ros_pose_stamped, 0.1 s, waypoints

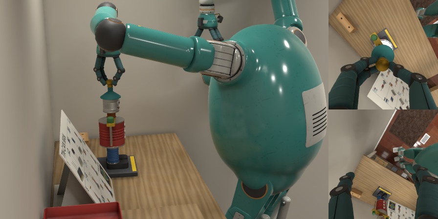R 308 -182 380, 0 -1 -100, -99 17 0, 126, tips 0 -75 146, 12 74 147, -12 74 147. L 428 263 329, 0 -1 -100, -100 -10 0, 20, tips 0 19 144, 12 -19 146, -12 -17 146. Base. Camera -818 1646 745, 57 -78 -27, -81 -59 -2
right_pose: {position: {x: 0.3082, y: -0.1818, z: 0.3800}, orientation: {x: 0.643, y: -0.766, z: 0.003, w: 0.003}}
right_gripper: {position: 0.1261}
right_thumb: {thumb_x: 0.0000, thumb_y: -0.0749, thumb_z: 0.1456}
right_index: {index_x: 0.0115, index_y: 0.0736, index_z: 0.1467}
right_middle: {middle_x: -0.0115, middle_y: 0.0736, middle_z: 0.1467}
left_pose: {position: {x: 0.4281, y: 0.2630, z: 0.3286}, orientation: {x: 0.740, y: -0.672, z: 0.004, w: 0.001}}
left_gripper: {position: 0.0198}
left_thumb: {thumb_x: 0.0000, thumb_y: 0.0188, thumb_z: 0.1441}
left_index: {index_x: 0.0115, index_y: -0.0194, index_z: 0.1462}
left_middle: {middle_x: -0.0115, middle_y: -0.0166, middle_z: 0.1458}
base: {forward: 0.0000, left: 0.0000, turn_left: 0.000}

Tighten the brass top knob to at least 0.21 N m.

right_pose: {position: {x: 0.3082, y: -0.1820, z: 0.3797}, orientation: {x: 0.643, y: -0.765, z: 0.003, w: 0.003}}
left_pose: {position: {x: 0.4284, y: 0.2619, z: 0.3291}, orientation: {x: 0.735, y: -0.678, z: 0.004, w: 0.000}}
left_gripper: {position: 0.0060}
left_thumb: {thumb_x: 0.0000, thumb_y: -0.0017, thumb_z: 0.1351}
left_index: {index_x: 0.0115, index_y: -0.0001, index_z: 0.1390}
left_middle: {middle_x: -0.0115, middle_y: -0.0007, middle_z: 0.1398}
